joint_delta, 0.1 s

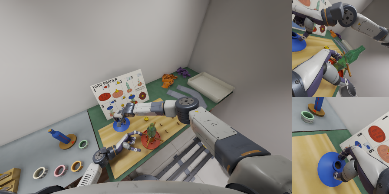R joints 67 -3 -107 64 -117 31 -162, 506 190 54, -1 0 -100, 44 90 0, 52, tips 15 14 124, 24 80 125, 6 80 125, -10 40 66, -22 39 59. L joints -25 13 -9 103 105 -46 -17, 336 37 113, -8 -99 -10, -100 8 1, 78, tips 16 0 125, 24 -93 125, 7 -93 125, -10 -40 66, -22 -39 59. Torso joints 801. Base. Head -1 47. Camera 130 -1 732, 68 -1 -73, -1 -100 0

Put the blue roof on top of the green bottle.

R491502512498492506493499t500500500i500500500m500500500r500500500l500500500 L500500500501500500501501t500500500i500501500m500501500r500500500l501500499 B500500500 E501500
